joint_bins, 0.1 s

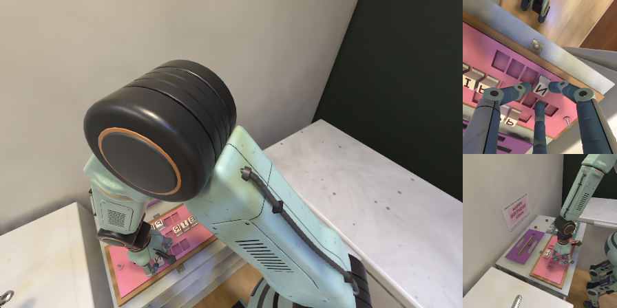R joints -38 29 121 -12 26 -42, 315 259 882, 1 -1 -100, -2 100 -1, 34, tips 0 -25 147, 22 12 147, -22 12 146. Torso joints 292. Base. Camera 37 165 1544, 56 -39 -73, -57 -82 0

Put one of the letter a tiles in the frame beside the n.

137 124 131 130 129 117 66 128 126 128 130 129 128 126 129 127 128 128 128 128
